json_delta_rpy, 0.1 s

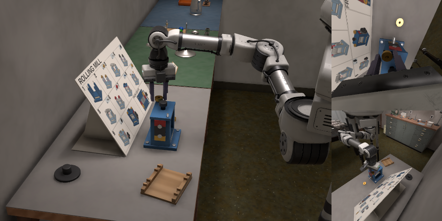R 759 -204 151, 0 -1 -100, -80 -60 0, 35. Base. Camera 227 910 788, 36 -79 -49, -91 -42 1

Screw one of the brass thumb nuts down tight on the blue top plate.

{"arm": {"position": {"x": 0.1, "y": 0.2, "z": -0.4}, "rotation": {"roll": 0.0, "pitch": 0.0, "yaw": 12.1}}}
